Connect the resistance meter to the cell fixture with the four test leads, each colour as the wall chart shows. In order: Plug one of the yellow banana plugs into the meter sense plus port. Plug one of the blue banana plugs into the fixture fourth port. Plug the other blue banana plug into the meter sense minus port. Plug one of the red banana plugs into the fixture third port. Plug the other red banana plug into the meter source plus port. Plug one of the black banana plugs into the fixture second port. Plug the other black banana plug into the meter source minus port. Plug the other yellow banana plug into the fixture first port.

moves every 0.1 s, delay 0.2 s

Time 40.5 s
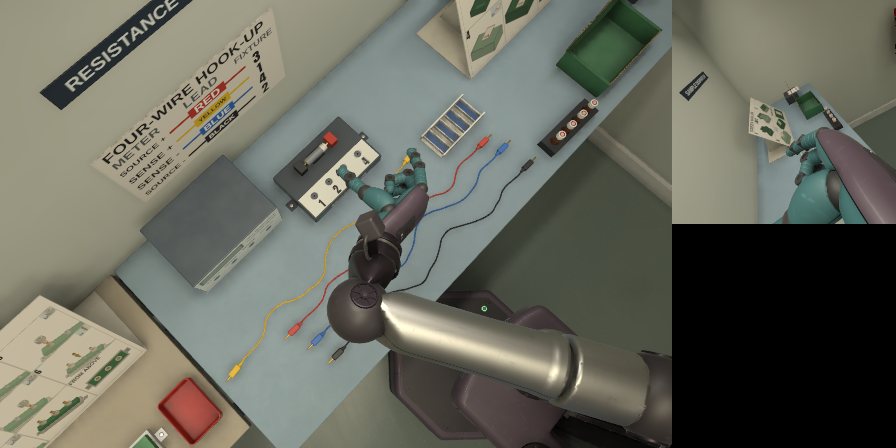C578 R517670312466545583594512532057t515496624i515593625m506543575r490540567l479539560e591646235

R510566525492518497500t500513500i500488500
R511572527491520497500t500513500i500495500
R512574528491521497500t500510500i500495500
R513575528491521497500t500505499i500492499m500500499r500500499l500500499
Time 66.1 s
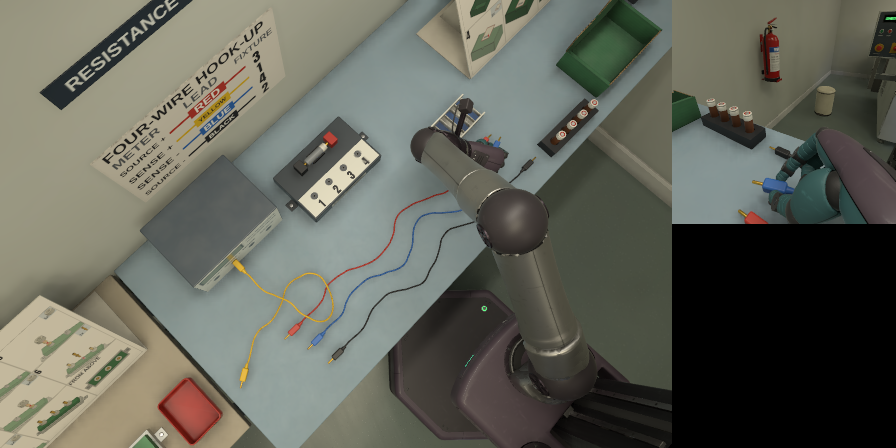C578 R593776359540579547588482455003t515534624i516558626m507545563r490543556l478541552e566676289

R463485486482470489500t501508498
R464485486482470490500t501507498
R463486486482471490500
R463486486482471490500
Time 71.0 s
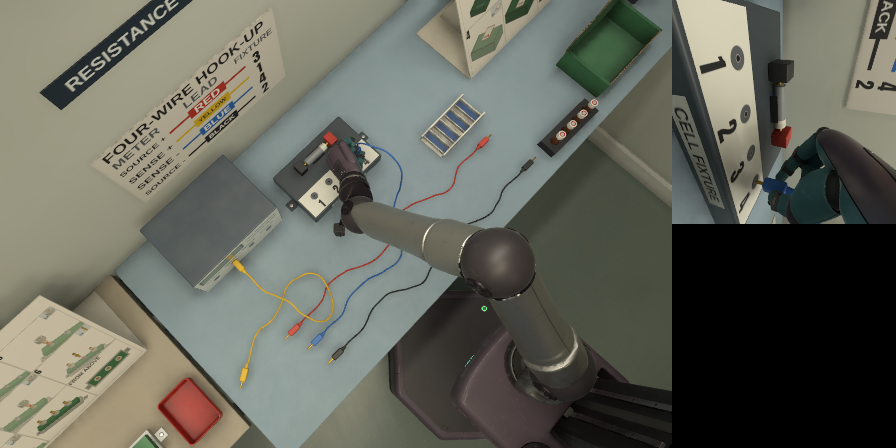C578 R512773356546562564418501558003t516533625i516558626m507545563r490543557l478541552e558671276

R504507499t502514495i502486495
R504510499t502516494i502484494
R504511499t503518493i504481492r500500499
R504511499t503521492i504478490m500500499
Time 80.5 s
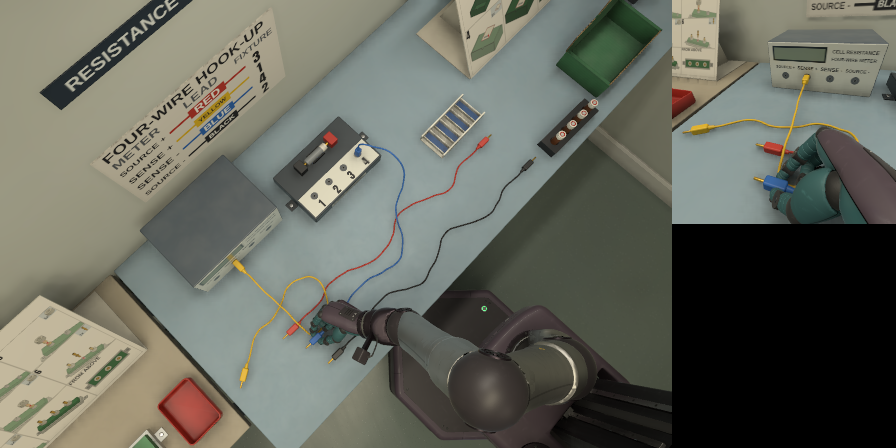C578 R491787248457579456428499570001t516536624i515560626m506544570r490540561l479540555e551665234

R502497500i502480492m500500497r500501497l500501498
R502493500500501500500
R501486502500503500500m500500497l500501498
R499480505500506500500t502516494m500500497r499501499
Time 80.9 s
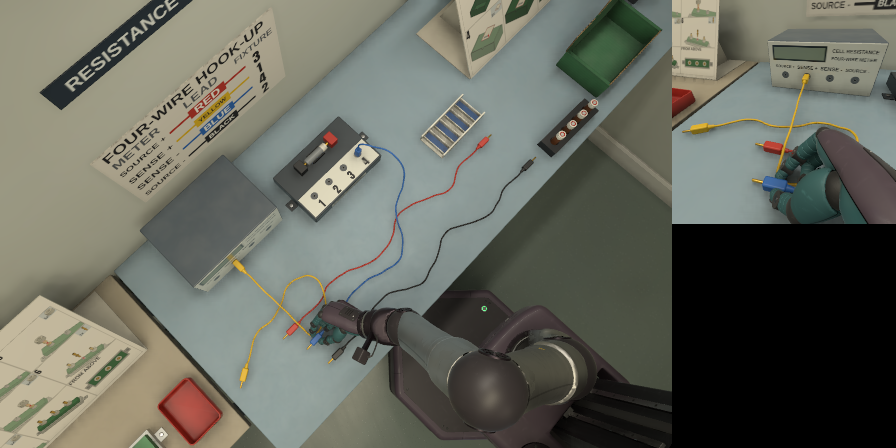C578 R491787248457579456428500570001t515536624i516559626m506544566r491540558l479540553e551664234

R496479508499509500500e516490474
R495480511499513500500e510498450
R492482512500515500500m500501499r500501499l500501499e506508432
R489482516501521500500e505518419
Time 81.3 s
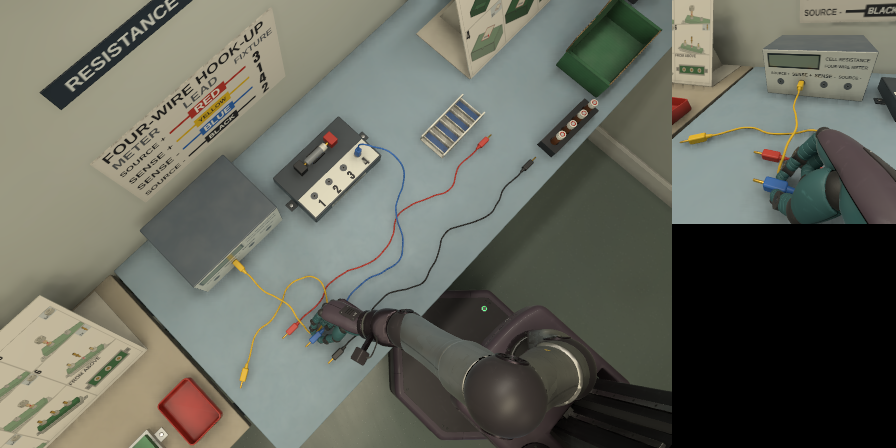C578 R491782250455579458432500573001t515535624i516559626m507544563r490541557l478541551e556661231

R486481521501526500500e505527415
R483480525501531500500e506531421
R481480527501533501500e505531435
R481482528501535501500e502529451
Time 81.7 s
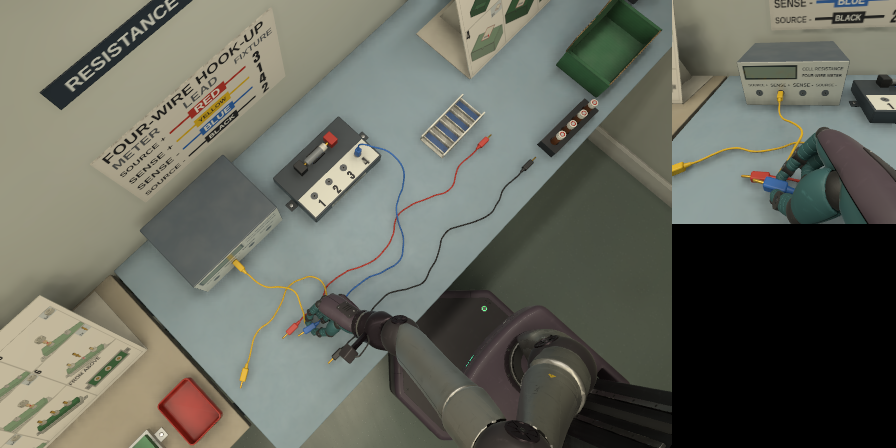C578 R487777255448579468449501586001t515535624i516559626m507545562r490542556l478542551e558665209

R481485528501535501500
R480491529501536501500
R479496529501535500500
R479501530500535500500
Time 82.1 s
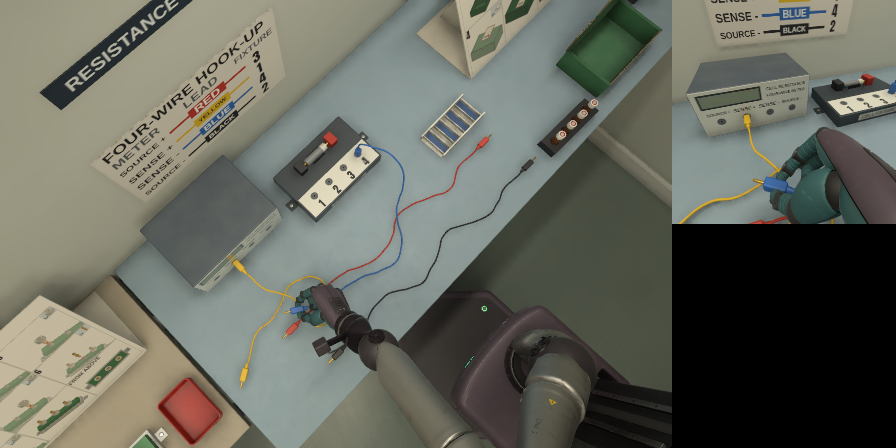C578 R480771266439579492488500599001t515535624i516559626m507545562r490542556l478542551e558675190

R479505530500535500500
R479507530500534500500
R479508530500533500500
R479509529500529500500
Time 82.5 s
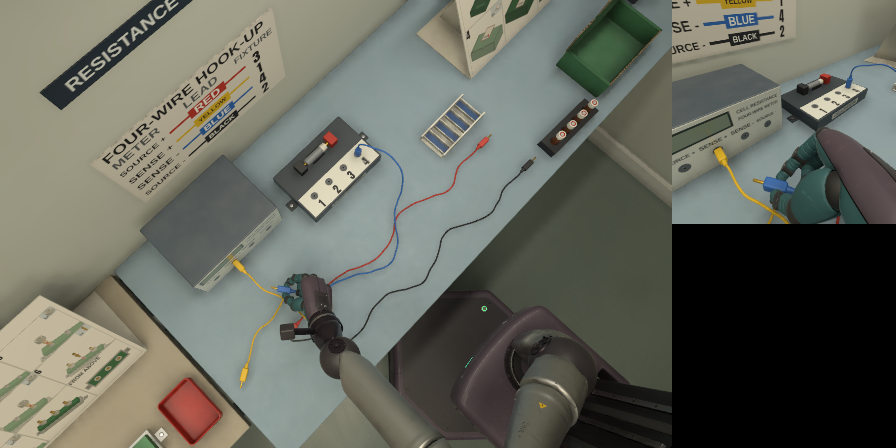C578 R472771276441579516527500596001t515535624i516559626m507545562r490542556l478542551e549683192

R479511528500526500500
R480512525500520499500e469520537
R482513521500515499500e473518537
R486510517500510500500e480513531
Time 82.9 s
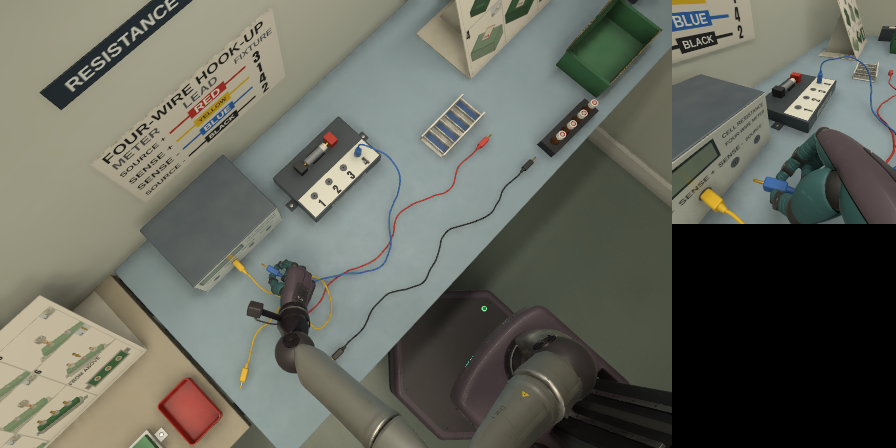C578 R465775286449579534556500583001t515535624i516559626m507545562r490542556l478542551e537690202

R490507512500506501500e487509523
R495504507e492506514
R498502503
hold
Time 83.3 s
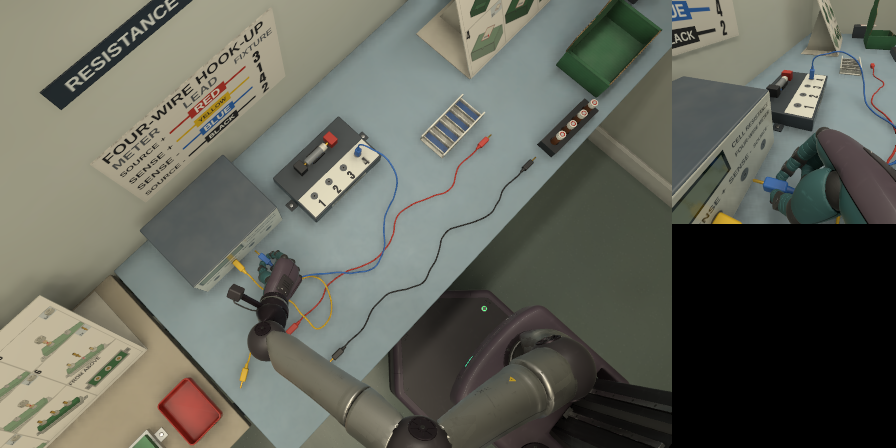C578 R460778291454579540566500575001t515535624i516559626m507545562r490542556l478542551e532693211

hold
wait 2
R501499501500501500500
R502498501
hold
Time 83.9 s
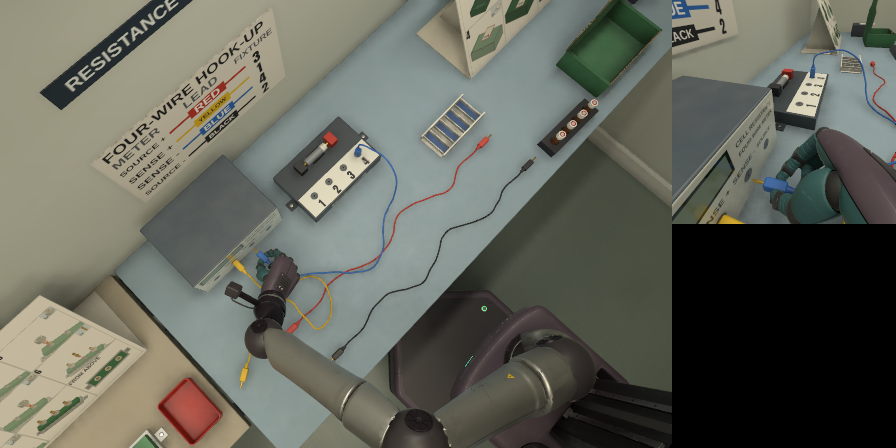C578 R460779292454579540566500575001t515535624i516559626m507545562r490542556l478542551e532693211

R502499500500500500500
R501499500
R501499500
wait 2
R500499501500502500500
R497499503500505500500e494505509
R496499505500506500500e493505513
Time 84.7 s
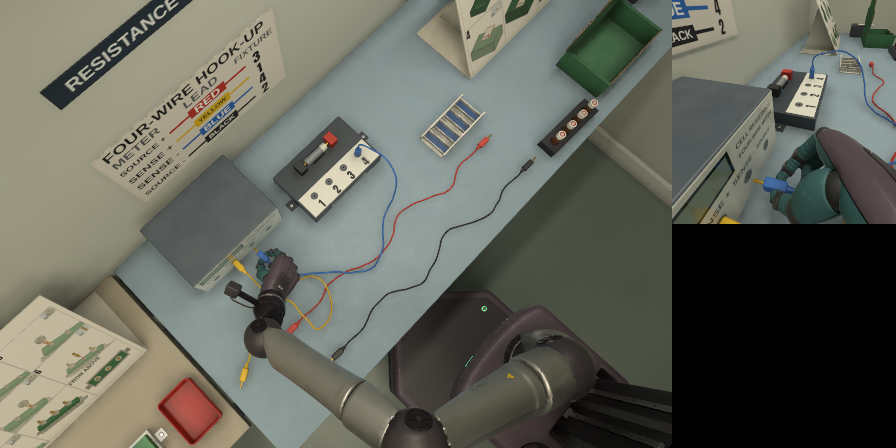C578 R460779292455579541566500575001t515535624i516559626m507545562r490542556l478542551e532693212

R496499505e494503514
R497499505e496502512
R498499504e498500511
R499499503e499499508
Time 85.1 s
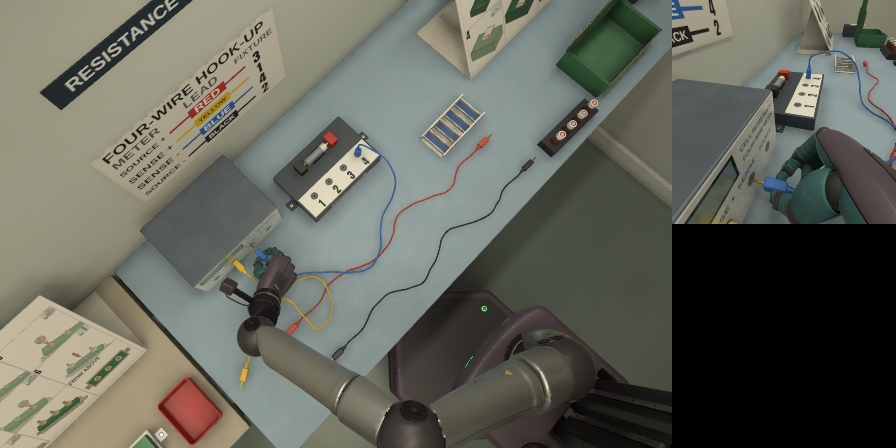C578 R458779294457579543570500571001t514535624i516559626m507545562r490542556l478542551e530694216

hold
hold
R500499500
hold
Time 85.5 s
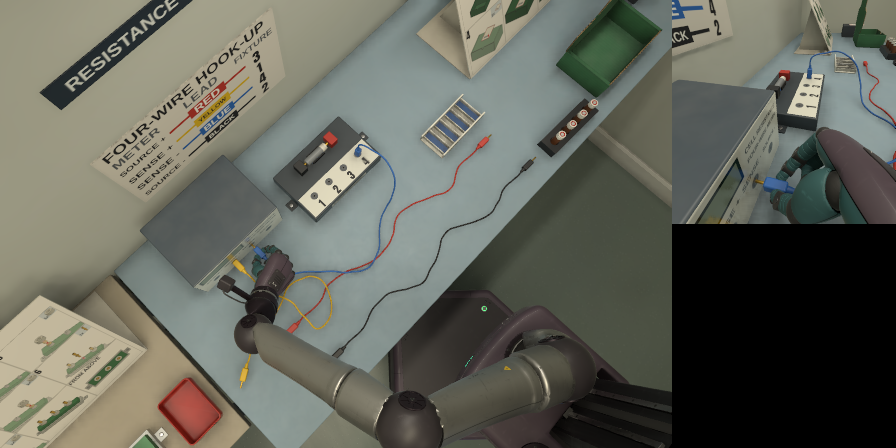C578 R457779294457579543571500571001t514535624i516559626m507545562r490542556l478542551e529694218

hold
R498499503t503520493i504478491r500501500
R495499505t504529487i506469484m500500501l500500501e497503509
R493500506t505530486i507468483e496503513
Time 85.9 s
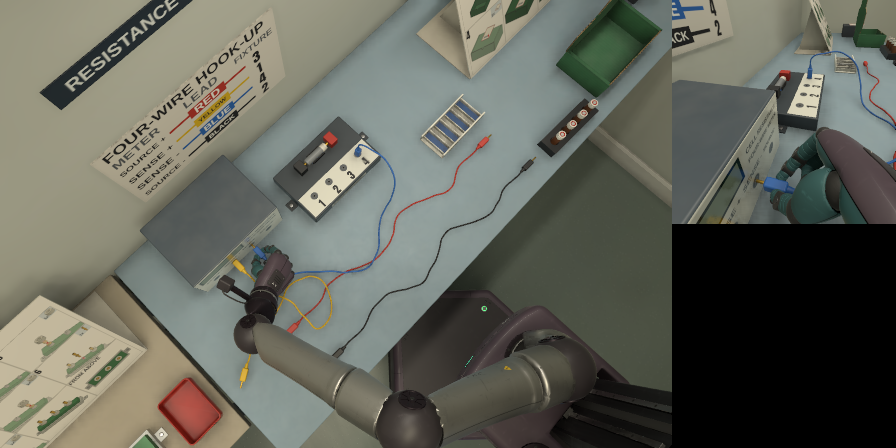C578 R457779294457579543571500571001t514535624i516559626m507545562r490542556l478542551e529694218

R492500507i506467483e496503515
R492500506e496503514
R492500506e496503513
R491500506e497503513
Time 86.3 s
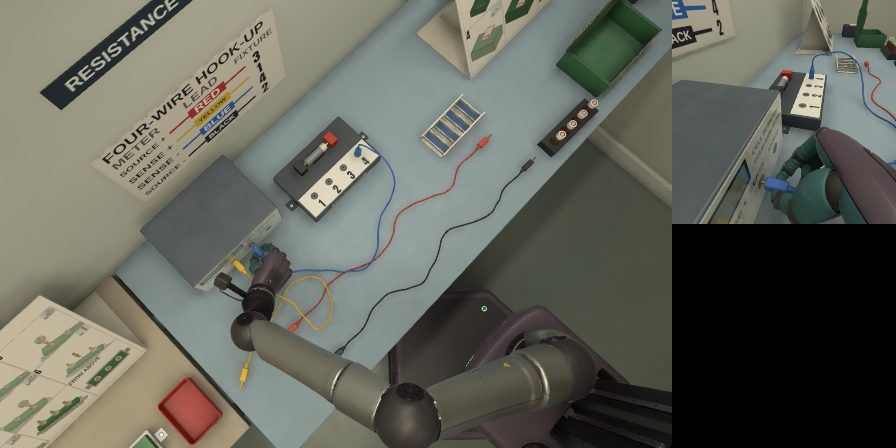C578 R456779296458580543571499571000t513537624i516559626m507545563r490543556l478542551e528694222

R492500506e497503512
R493500505e498502511
R493500505e499501510
Re498502508
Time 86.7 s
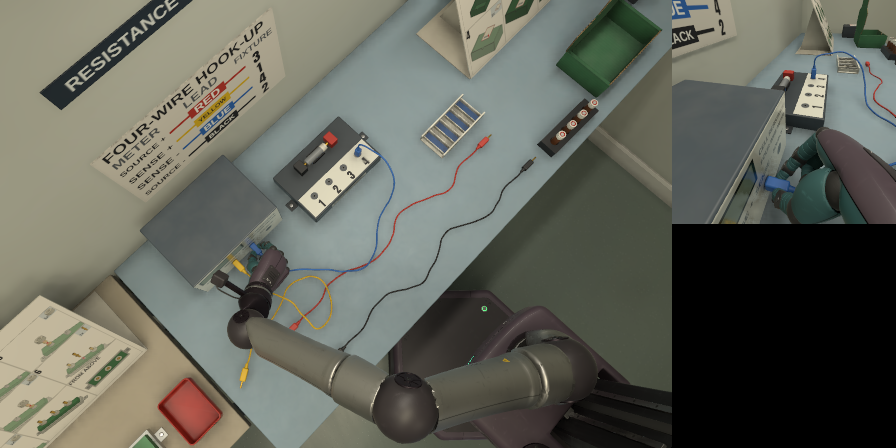C578 R455779297458580543571499570000t513537623i516559626m507545563r490543556l478542551e528694225

hold
hold
hold
R497500503
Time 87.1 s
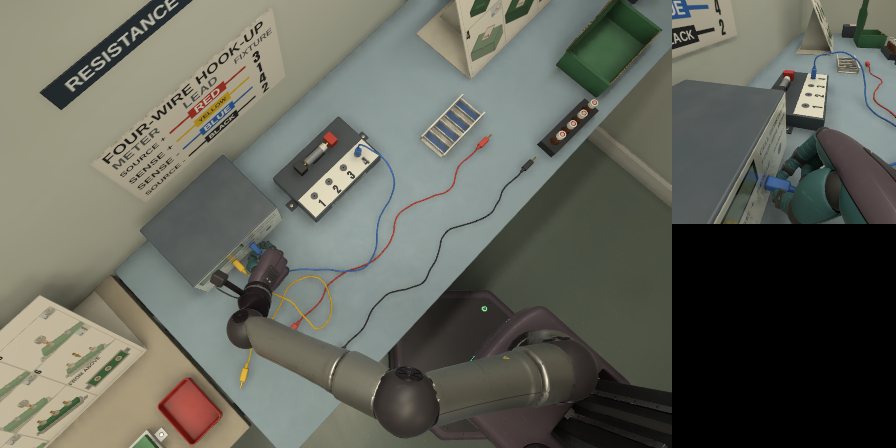C578 R454779297458580543571499570000t512538623i515560626m507545563r490543556l478542551e528694226

R500499501e502495503
R502499499e503493504
R503499498e503493505
R503499498e503495503
hold
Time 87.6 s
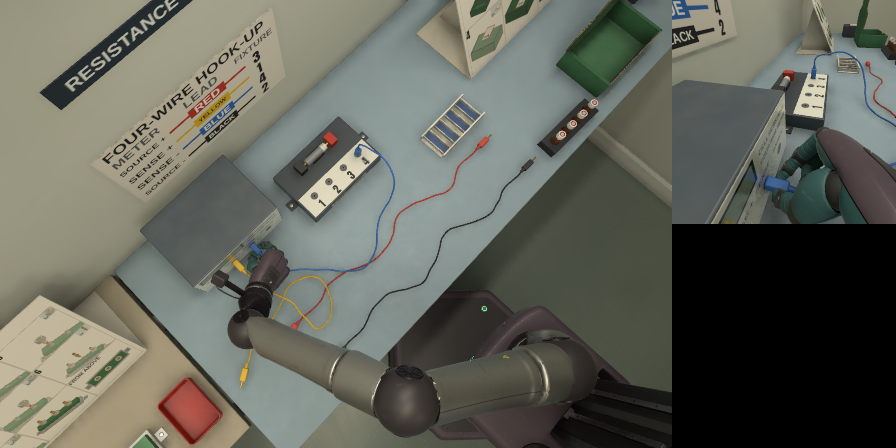C578 R455779297457579543571500571000t513537623i516559626m507545563r490543556l478542551e528692227

Rt504529486m500500499l501500499
hold
hold
R501499500t502516494i503482493
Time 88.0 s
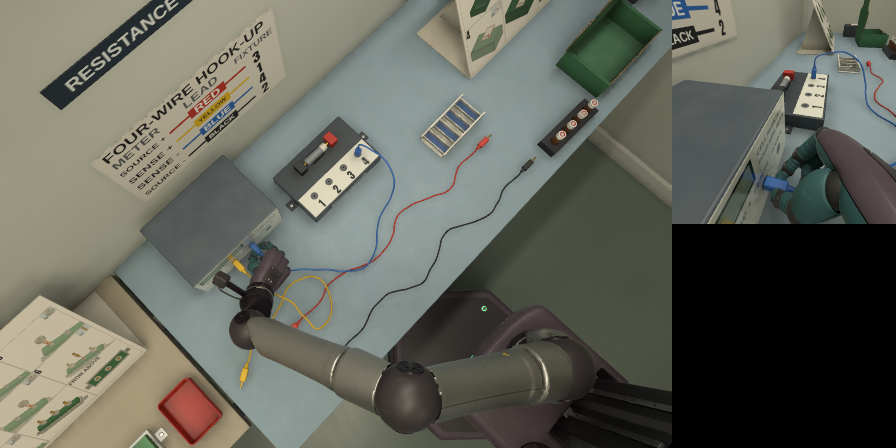C578 R455779296457579543571500571000t514537623i516559626m507545562r490543556l478542551e529691228

Rt501500500i500499500m500500501l500500501e500499506
R502497500t500498500i500502500
R503494498t500496500i500504500e503494508
R506489497t500490500i499509499m500500502r500499502l500499501
R509485494t500485500i499514498r500500504l501497503
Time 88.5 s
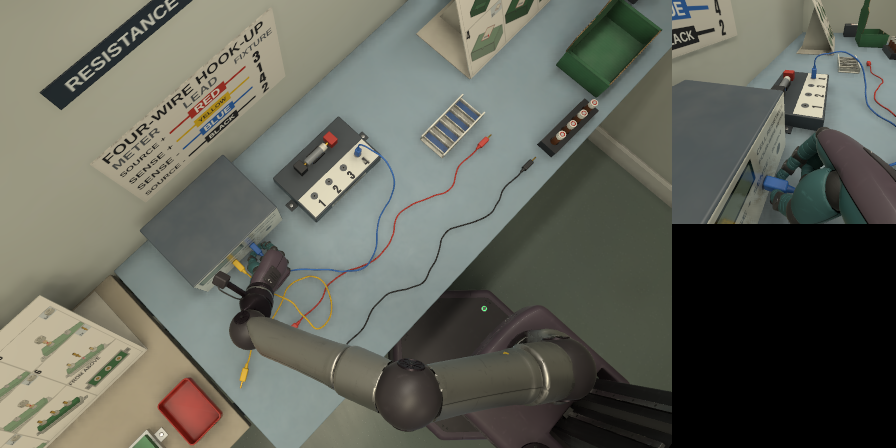C578 R455778296457579543570500571004t514534624i516562626m507545563r490543556l478542551e529690229

R514480493500502500500t501489500i500510499m500497505r500499504l500499503
R520478491500503501500i500504500m500500506r500497504l501499505
R531477491500507500500t501499501m500500506r500498504l500499504
R543478492501511500500m499500505r500498503l501499504
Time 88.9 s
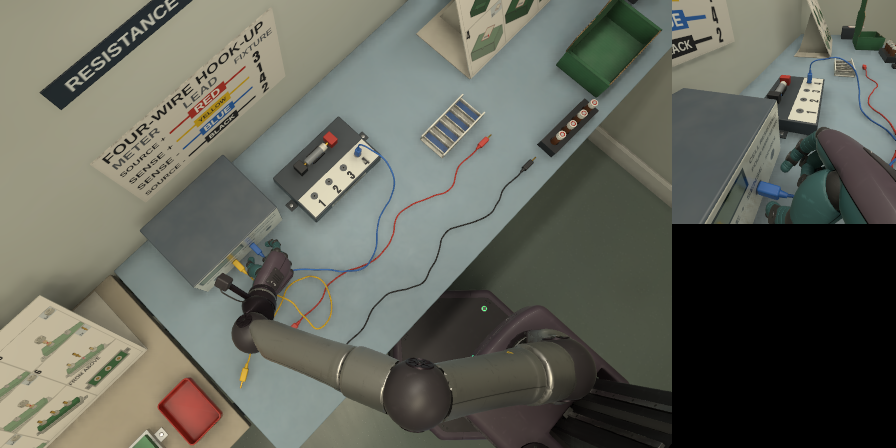C578 R459773294457579544571500570023t515521624i515575625m507543568r490541561l478540555e533685229

R556480493501515500500i500499500r500500502l500500502
R566482494501518500500m500500502r500500502l500500502e524472489
R573483495501521500500l500500501e526472490
R577484496501522500500r500500502e527473492
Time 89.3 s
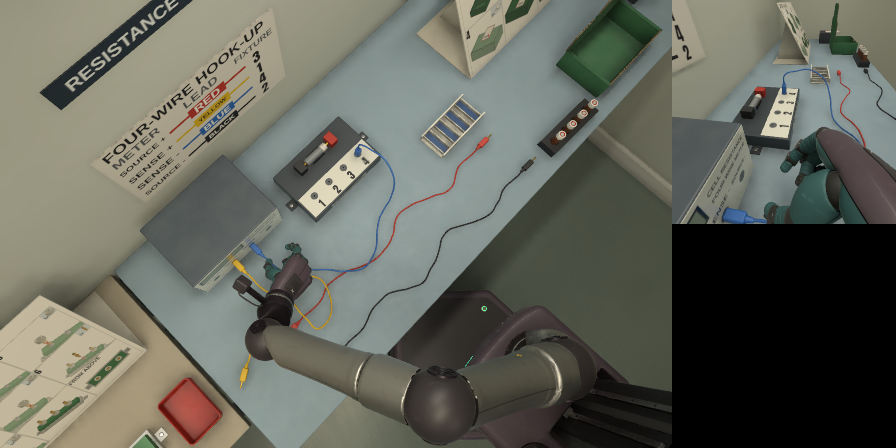C578 R474767292463579550580500559023t515521625i515574625m506543573r490540564l478539559e540676226

R578485498501523500500e527475496
R578487502501524500500e526477499
R576490510501524500500
R572493519501524500500
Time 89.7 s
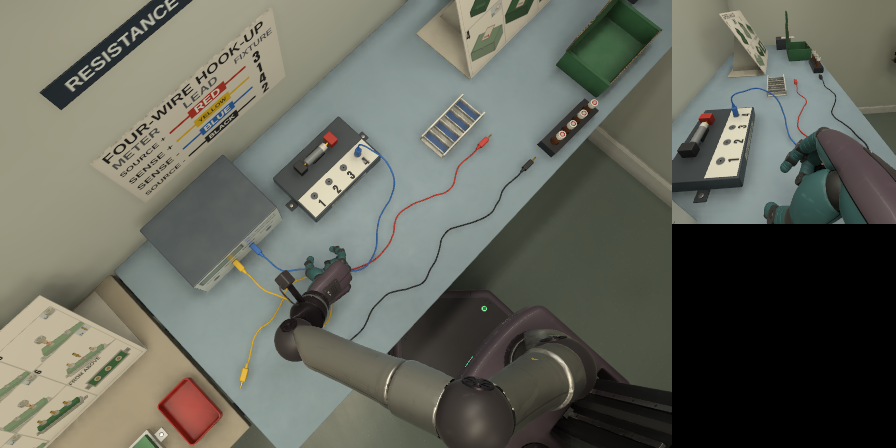C578 R499762292476578558592500538023t515521625i515574625m506544574r490540566l479539560e549667225

R568498531501524500500
R565502540501524500500e500498519
R562505547501524500500e494503522
R561507552501523499500
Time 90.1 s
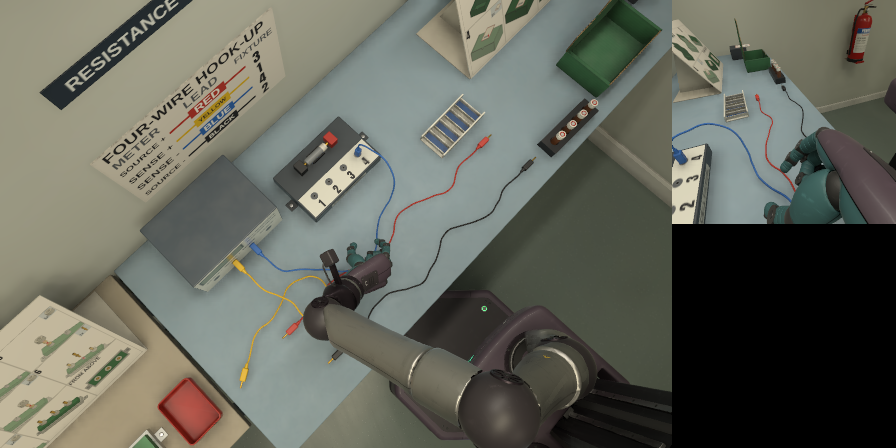C578 R522760301492577563599500513023t515521625i515574625m506544574r490540566l479539560e553663229

R560508554501523499500e491507539
R559508555501523499500e492509546
R559510556502523500500e496509554
R558511556502523500500e498512557
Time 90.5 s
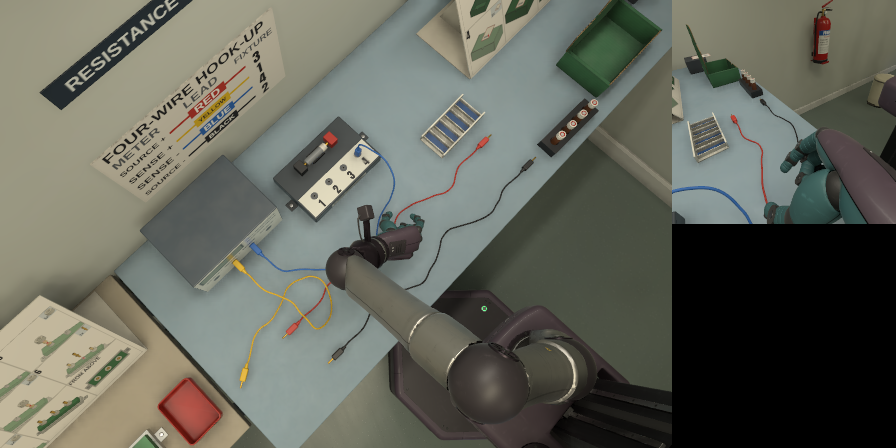C578 R541763319510576564599499487023t515521625i515574625m506544574r490540566l479539560e550665240

R558513555502523500500e503514563
R558514555501523500500e508517566
R558515555501522500500e511520567
R557516554501522500500e517522568
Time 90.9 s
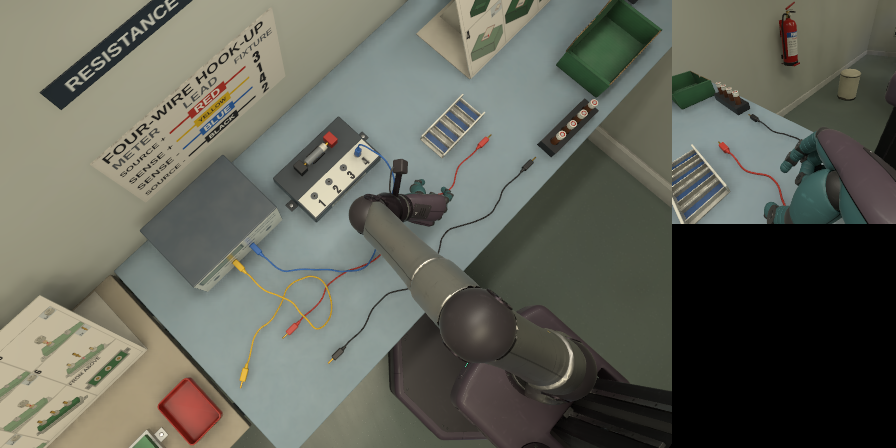C578 R558767335524575561593499464023t515521625i515574625m506544574r490540566l479539560e549668254

R554518551501521500500e522525568
R550520547501520500500e523528564
R543523540501517500500e521530555
R534525532501514500500e521529547
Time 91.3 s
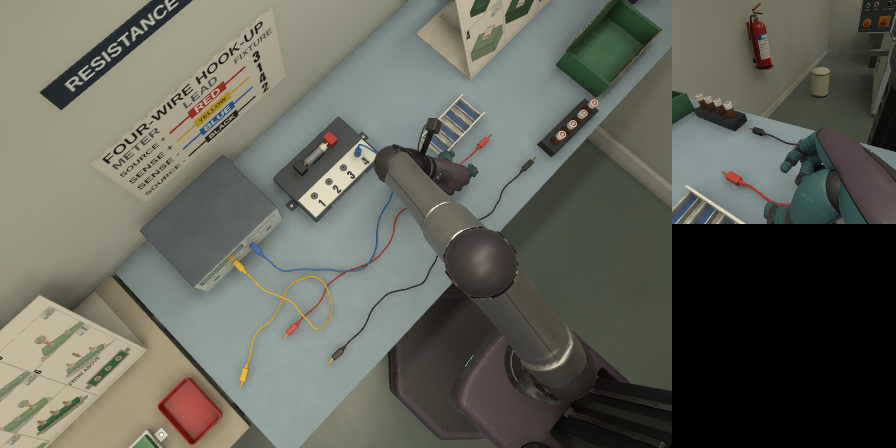C578 R577773354540575553580499440023t515521625i515574625m506544574r490540566l479539560e555677282

R524522522501510500500e516525535
R516517514501507500500
R509510507
hold
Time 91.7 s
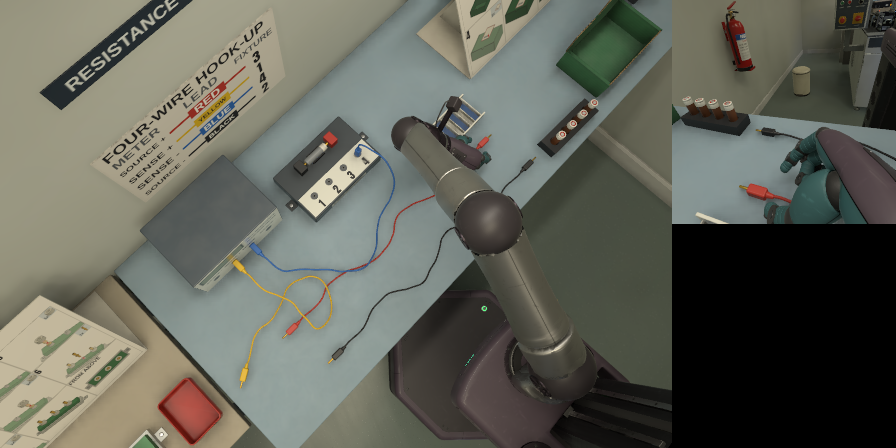C578 R587780363547574548571500430023t515521625i515574625m506544574r490540566l479539560e561685295

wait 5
R500500499
hold
hold
R503502501t500506500i500495500
R506504503
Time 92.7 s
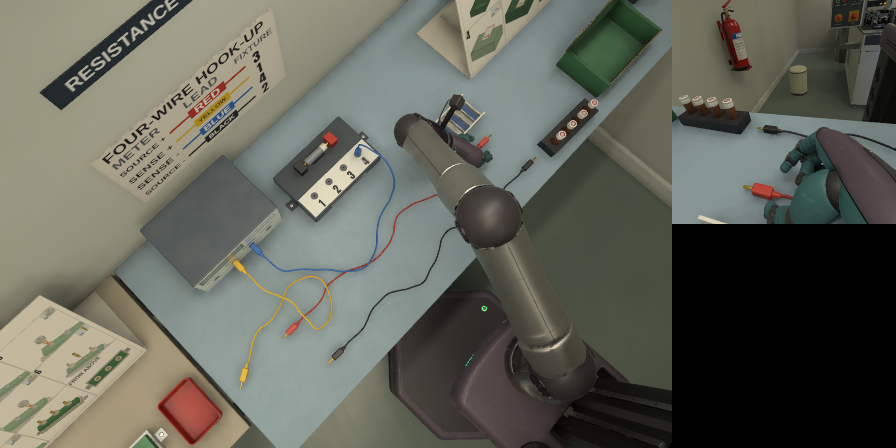C578 R587782364548574547570500429023t515521625i515574625m506544574r490540566l479539560e561687296

R509508506i500495500
R511510508500499501500t500505499i500496499
R510512507t500512497i501489497m500500498r500501498l500500498
R508511506t500499500i500499500m500500501r500501500l501500500
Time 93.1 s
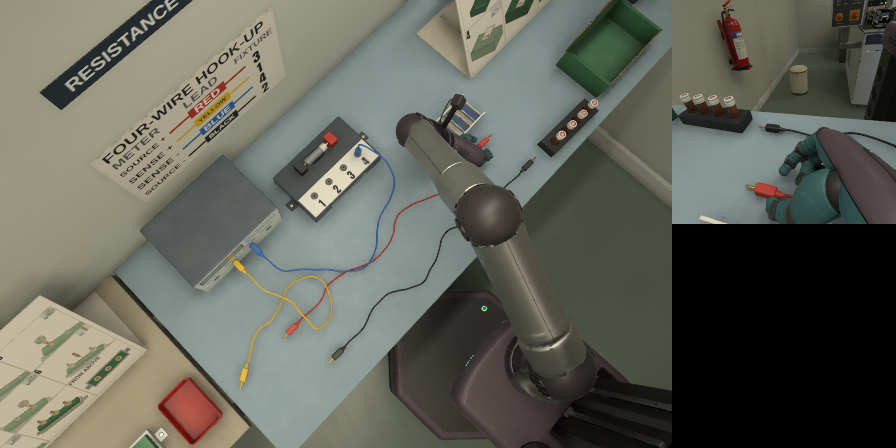C578 R590784366548574547570500429013t515527625i515568625m506544574r490540566l479539560e562688297

R505509503t500496501
R503507502r500500501l500500501e504505506
hold
hold
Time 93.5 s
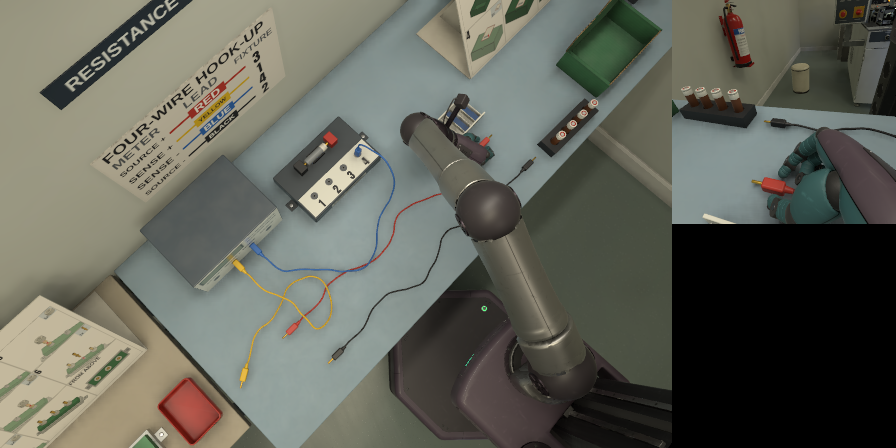C578 R591787367547574548571500429011t515528624i515566625m507543574r490541566l479539559e562690299

hold
Rt498498500
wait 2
R502501499500499500500t499504500i500497500
R503500499500498500500
Rt499505500i500496500
